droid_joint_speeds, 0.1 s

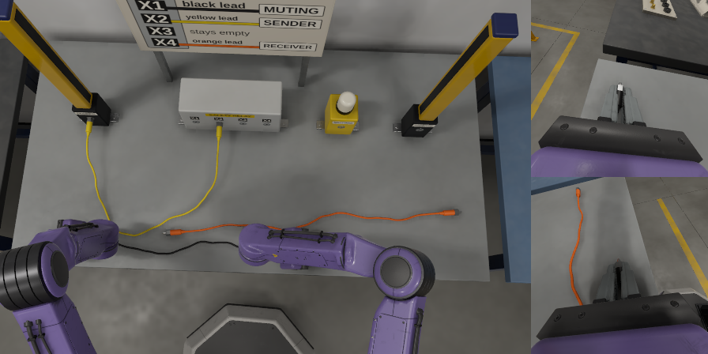R joints 101 12 55 103 35 140 120, 412 -173 19, 4 -80 -60, -100 -6 0, 12. L joints 133 15 -10 120 64 66 149, 377 515 19, -4 83 -56, 100 5 0, 12. Torso joints 757. Base. Camera 295 -30 1217, 24 1 -97, 9 -100 1

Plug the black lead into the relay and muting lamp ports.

[0.50, 0.08, 0.07, 0.15, 0.19, 0.18, -0.34, 1.00, 0.63, -0.13, 0.03, 0.21, 0.34, 0.14, -0.55, 1.00, -0.001, 0.000, 0.000, 0.00]
